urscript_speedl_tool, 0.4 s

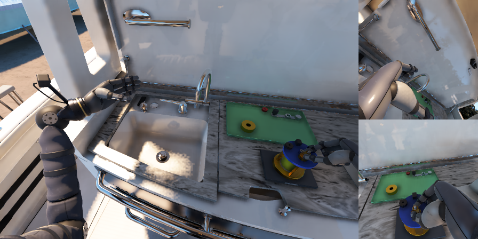R 383 408 259, -50 76 40, 60 -3 80, 3, tips 15 33 124, 16 57 125, 7 45 63, -10 43 56, -22 41 51. L -145 285 410, 100 -7 2, 1 -7 -100, 96, tips 15 12 123, 21 -106 124, 4 -106 125, -13 -107 122, -28 -104 102. Base. Camera 542, 0 72 70, 100 0 0

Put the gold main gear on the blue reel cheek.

speedl(in_tool([-0.003, 0.000, 0.002, 0.00, 0.00, 0.00]), a=5) # right
rq_move(255) # right
set_thumb([-0.001, -0.016, 0.005]) # right
set_index([-0.004, 0.017, 0.007]) # right
set_middle([0.000, 0.000, 0.000]) # right
set_ring([0.000, 0.000, 0.000]) # right
set_little([0.000, 0.000, 0.000]) # right
speedl(in_tool([0.000, 0.000, 0.000, 0.00, 0.00, 0.00]), a=5) # left
rq_move(0) # left
set_thumb([0.000, 0.000, 0.000]) # left
set_index([0.000, 0.000, 0.000]) # left
set_middle([0.000, 0.000, 0.000]) # left
set_ring([0.000, 0.000, 0.000]) # left
set_little([0.000, 0.000, 0.000]) # left
set_base([0.000, 0.000, 0.000])
